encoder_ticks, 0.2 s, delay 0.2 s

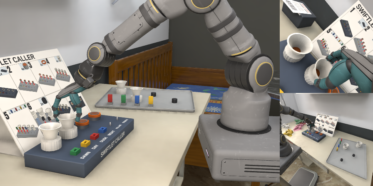R joints -31 33 -37 103 39 17 -18, 573 3 100, -2 2 -100, 98 -18 -2, 47, tips 14 10 104, 21 70 105, 6 70 105. Torso joints 531. Base. Camera 314 853 395, 5 -97 -24, -100 -6 1
1695,2426,1630,3217,2487,2243,1843,47,14,10,104,21,70,105,6,70,105,531,0,0,2048

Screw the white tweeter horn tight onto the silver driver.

1399,2775,1220,3058,2445,2577,2592,32,13,16,104,19,63,104,5,64,104,531,0,0,2048
